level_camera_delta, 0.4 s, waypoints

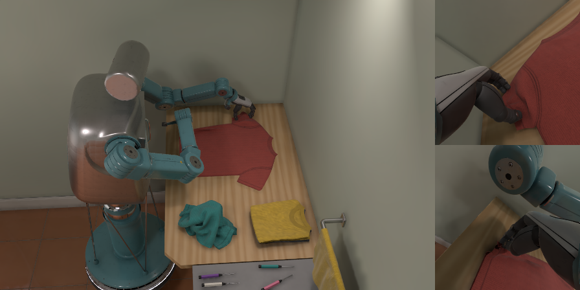R -136 1423 1529, 0 100 9, 4 -9 100, 0, tips 12 46 122, 21 50 124, 1 54 125. L 151 1434 1636, 3 100 1, -96 3 -27, 57, tips 15 -10 124, 21 -82 125, 4 -82 126. Base. Camera 2220, 1 71 71, 100 -2 0

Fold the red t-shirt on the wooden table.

R500501501t507525485i499480489m503488494 L499505500500500500466t501476497i500514498m500510498 B499500500
